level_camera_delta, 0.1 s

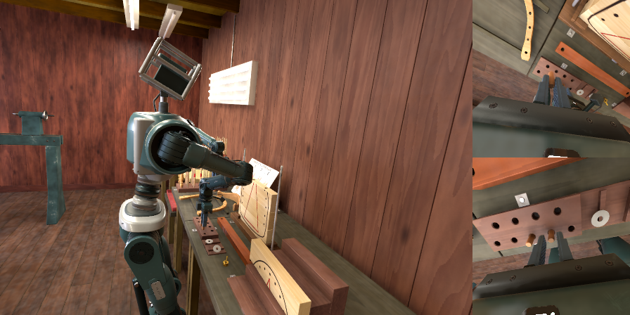R -117 590 1217, -3 100 0, 36 1 -93, 22. L -83 423 1358, 0 100 0, 63 0 -78, 11. Base. Camera 653, 2 19 98, 100 -8 0

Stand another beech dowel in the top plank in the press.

R500514500500500500478 L532454506500485500489
